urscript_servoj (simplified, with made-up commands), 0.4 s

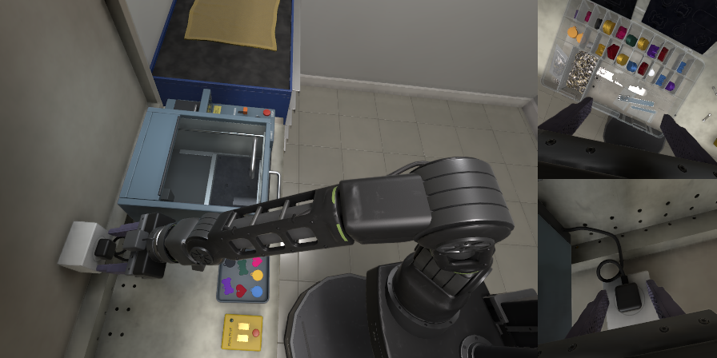R joints -26 30 -42 100 29 -4 152, 726 -333 108, 81 -19 -56, 23 97 1, 62. L joints -27 26 -24 81 -10 77 7, 550 198 137, 0 0 -100, 0 -100 0, 110. Torso joints 555. Camera 483 -151 715, -15 -44 -89, -98 17 8
right: servoj([-0.4580, 0.5207, -0.7263, 1.7527, 0.5082, -0.0748, 2.6572])
right: rq_move(111)
left: servoj([-0.4635, 0.4560, -0.4233, 1.4055, -0.1719, 1.3459, 0.1178])
left: rq_move(0)
set_torso([0.555])

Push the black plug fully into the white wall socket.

right: servoj([-0.5955, 0.4151, -0.8236, 1.9047, 0.5849, -0.1207, 2.5583])
left: servoj([-0.4651, 0.4532, -0.4234, 1.4070, -0.1731, 1.3474, 0.1186])
